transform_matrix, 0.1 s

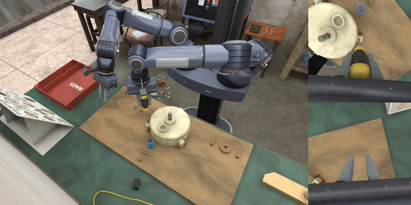R 570 -289 1046, 34 -6 -94, -17 -99 0, 24. L 514 -98 1068, 0 1 -100, 61 -79 0, 29. Base. Camera 917 270 1673, -52 -41 -75, -56 83 -7
right matrix: 0.923 -0.171 0.344 0.570 -0.160 -0.985 -0.060 -0.289 0.349 0.001 -0.937 1.046; gripper: 0.024
left matrix: 0.794 0.609 0.002 0.514 0.609 -0.794 0.006 -0.098 0.005 -0.003 -1.000 1.068; gripper: 0.029
base: 0.000 0.000 0.000

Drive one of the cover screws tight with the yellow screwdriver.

right matrix: 0.924 -0.171 0.343 0.570 -0.160 -0.985 -0.060 -0.289 0.348 0.001 -0.937 1.046
left matrix: 0.994 0.110 -0.003 0.514 0.110 -0.994 -0.002 -0.097 -0.003 0.001 -1.000 1.064; gripper: 0.000
